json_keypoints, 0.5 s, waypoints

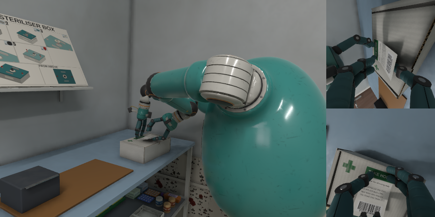R 578 -131 99, 18 2 -98, 39 -92 6, 27, tips 0 -23 145, 12 21 147, -12 21 147. L 495 -136 120, 77 22 -60, -61 0 -79, 36, tips 0 33 146, 12 -21 146, -12 -21 147. Base. Camera -129 742 398, 54 -83 -14, -84 -55 5
{"right": {"points": [555.8, -133.3, 217.0, 568.7, -109.7, 97.7, 587.2, -153.0, 100.4], "thumb": [0.0, -23.4, 145.4], "index": [11.5, 20.7, 146.6], "middle": [-11.5, 21.2, 146.7]}, "left": {"points": [402.5, -163.2, 192.1, 477.4, -136.3, 98.0, 512.1, -136.2, 142.5], "thumb": [0.0, 32.8, 145.7], "index": [11.5, -20.5, 146.4], "middle": [-11.5, -21.0, 146.8]}, "base": [0.0, 0.0, 0.000]}

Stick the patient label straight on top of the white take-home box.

{"right": {"points": [556.1, -133.6, 212.7, 568.6, -109.5, 93.2, 588.2, -155.2, 96.4], "thumb": [0.0, -25.4, 146.4], "index": [11.5, 20.8, 146.9]}, "left": {"points": [355.2, -154.4, 192.7, 429.8, -135.8, 96.9, 463.0, -135.7, 137.0], "thumb": [0.0, 27.2, 145.6], "index": [11.5, -20.3, 146.3], "middle": [-11.5, -21.3, 146.9]}}
